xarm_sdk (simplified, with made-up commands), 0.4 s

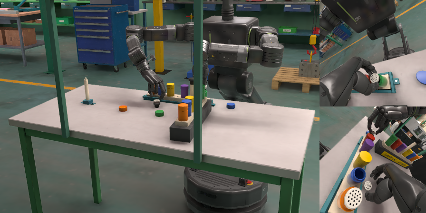R 474 -169 39, 0 0 -100, 6 100 0, 47, tips 15 16 124, 23 77 126, 7 77 125, -10 40 66, -21 39 59. L 373 45 100, 0 0 -100, 85 53 0, 23, tips 15 -26 124, 24 -64 125, 6 -64 125, -10 -43 56, -22 -42 51. Base. Camera 1934 921 632, -76 -56 -34, -58 81 -3
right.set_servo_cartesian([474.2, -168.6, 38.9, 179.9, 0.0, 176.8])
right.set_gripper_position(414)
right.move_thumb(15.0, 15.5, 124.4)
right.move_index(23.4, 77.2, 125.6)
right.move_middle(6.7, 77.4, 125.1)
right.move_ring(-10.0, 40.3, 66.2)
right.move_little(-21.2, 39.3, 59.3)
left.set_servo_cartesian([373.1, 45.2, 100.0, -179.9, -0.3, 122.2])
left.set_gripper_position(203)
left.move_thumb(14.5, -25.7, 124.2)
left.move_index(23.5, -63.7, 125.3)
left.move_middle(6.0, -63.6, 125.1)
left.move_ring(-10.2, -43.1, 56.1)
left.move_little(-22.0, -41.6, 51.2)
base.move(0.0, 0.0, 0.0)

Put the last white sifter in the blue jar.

right.set_servo_cartesian([474.8, -168.2, 17.2, 179.8, 0.0, 176.7])
right.set_gripper_position(287)
right.move_thumb(15.0, 22.3, 124.4)
right.move_index(23.4, 68.1, 125.6)
right.move_middle(6.7, 69.4, 125.0)
right.move_ring(-10.1, 40.2, 65.6)
right.move_little(-21.5, 39.3, 58.6)
left.set_servo_cartesian([373.7, 44.1, 91.6, -179.9, -0.3, 122.2])
left.set_gripper_position(68)
left.move_thumb(16.8, -55.0, 113.8)
left.move_index(21.3, -47.6, 119.4)
left.move_middle(5.9, -50.7, 120.2)
left.move_ring(-10.7, -42.7, 55.6)
left.move_little(-21.3, -40.7, 51.8)
